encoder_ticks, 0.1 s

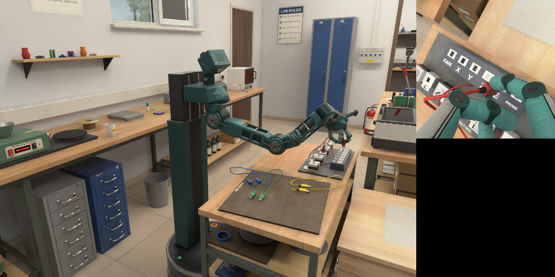R joints -3 68 71 66 -95 125, 670 198 146, 27 46 -84, 2 -88 -47, 23, tips 0 27 112, 13 8 152, -15 9 152. Torso joints 437. Base. Camera 861 -1283 593, -52 80 -30, 84 54 -2
2012,2819,2854,2795,963,3465,23,0,27,112,13,8,152,-15,9,152,437,0,0,2048

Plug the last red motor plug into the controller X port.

1983,2855,2690,2898,1041,3425,8,0,27,111,-3,-2,142,2,-1,143,437,0,0,2048
